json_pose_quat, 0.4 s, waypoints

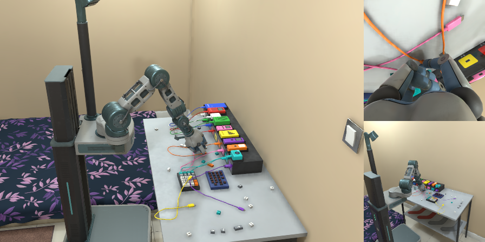R 552 29 19, 49 19 -85, 79 31 53, 0, tips 0 21 128, 8 0 152, 0 -19 95, -7 0 152. Base. Camera 322 -1707 1115, 6 89 -46, 100 -6 2
{"arm": {"position": [0.552, 0.029, 0.019], "rotation": [0.156, 0.541, 0.794, 0.228], "gripper": 0.000, "thumb": [0.000, 0.021, 0.128], "index": [0.008, 0.000, 0.152], "middle": [0.000, -0.019, 0.095], "ring": [-0.007, 0.000, 0.152]}, "base": [0.000, 0.000, 0.000]}

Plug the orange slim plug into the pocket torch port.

{"arm": {"position": [0.552, 0.024, 0.044], "rotation": [0.156, 0.540, 0.795, 0.229], "thumb": [0.000, 0.027, 0.122], "index": [-0.009, 0.000, 0.140], "middle": [0.000, -0.023, 0.098], "ring": [0.010, 0.000, 0.141]}, "base": [0.000, 0.000, -0.001]}
